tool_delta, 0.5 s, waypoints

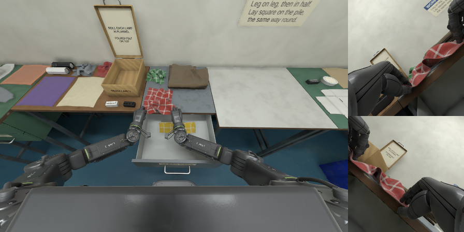R -9 603 430, -15 62 77, -12 -78 61, 11, tips 12 25 105, 18 46 107, 4 50 105, -10 49 102, -24 51 92. L -180 601 430, 9 66 74, -9 75 -66, 0, tips 9 -37 105, 16 -45 106, 3 -54 104, -11 -42 103, -23 -44 92. Base. Head 0 56. Camera 1389, 0 83 56, 100 0 0

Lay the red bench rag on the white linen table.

R499500496500500500489t500511500i499494499m500489500r500490500l501490500 L500500500500500500499t505483493i500514494m500499500r500500500l500500500 B500500500 E499500
